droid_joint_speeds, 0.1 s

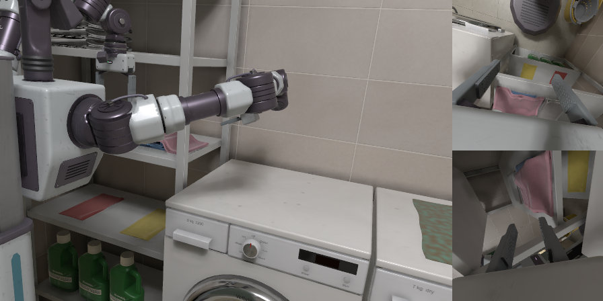R joints 112 46 -112 61 -45 75 -39, 608 -229 229, 0 90 -43, 0 -43 -90, 42. L joints 155 10 -100 114 -57 58 -153, 309 -11 289, 0 0 -100, 0 100 0, 104. Torso joints 624. Camera -540 -722 445, 90 36 -26, 39 -92 8

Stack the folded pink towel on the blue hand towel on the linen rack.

[0.20, -0.04, -0.54, -0.26, 0.12, 0.39, -0.12, 0.60, 0.00, 0.01, 0.00, 0.00, 0.00, 0.00, 0.00, 0.00, 0.000]
